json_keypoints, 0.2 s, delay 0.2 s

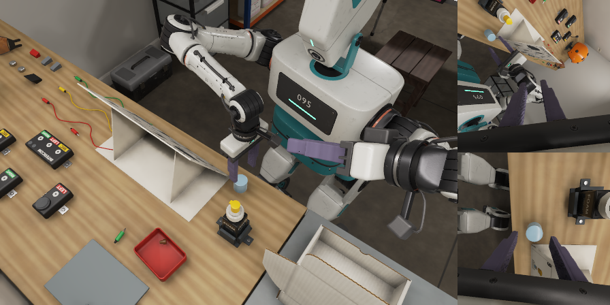R 349 -15 99, 0 0 -100, 100 7 0, 64. L 397 178 439, 9 -84 -53, 84 -23 50, 28. Base. Camera 733 377 919, -39 -45 -80, -76 65 0
{"right": {"points": [349.3, -14.7, 219.2, 307.5, -18.0, 99.2, 391.1, -11.8, 99.2]}, "left": {"points": [386.0, 278.5, 503.4, 416.6, 172.1, 451.4, 376.6, 183.0, 427.5]}, "base": [0.0, 0.0, 0.000]}

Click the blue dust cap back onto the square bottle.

{"right": {"points": [349.1, -14.9, 187.8, 307.3, -18.2, 67.8, 390.9, -12.0, 67.7]}, "left": {"points": [385.8, 278.2, 503.7, 416.3, 171.8, 451.5, 376.4, 182.8, 427.5]}, "base": [-0.2, 0.0, 0.000]}
